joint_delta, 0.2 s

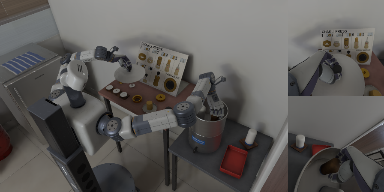R joints 113 55 -118 66 76 -111 127, 542 -565 282, 1 0 -100, -56 -83 0, 38, tips 15 10 124, 15 83 125, 6 44 74, -10 40 66, -21 39 59. L joints 100 40 -69 119 70 -85 104, 518 48 432, 14 -53 -84, -97 -26 0, 25, tips 15 -26 125, 21 -66 125, 4 -65 126, -13 -58 120, -28 -62 110. Torso joints 516. Base. Camera -380 -789 1210, 59 48 -65, 57 -82 -8

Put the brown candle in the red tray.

R485412422322653453640499t500500500m500500500r500500500l500500500 L500502501501501500500485t503475492i499517494m500509497r500500500 B500500500
